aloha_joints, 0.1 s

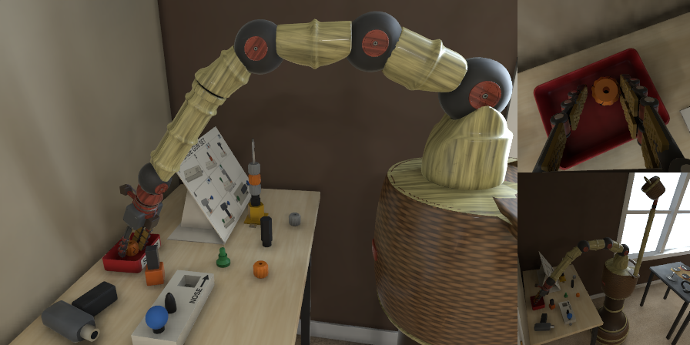R joints 1 64 16 63 -54 13 -109, 879 -70 793, 47 -20 -86, -38 -93 0, 49. Torso joints 311. Base. Camera 340 821 1370, 16 -92 -35, -99 -15 -4
[0.023, 1.109, 0.283, 1.098, -0.941, 0.230, -1.899, 0.37, 0.311, 0.000, 0.000, 0.000]

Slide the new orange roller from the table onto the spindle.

[0.021, 1.078, 0.288, 1.125, -0.942, 0.231, -1.897, 0.37, 0.311, 0.000, 0.000, 0.000]
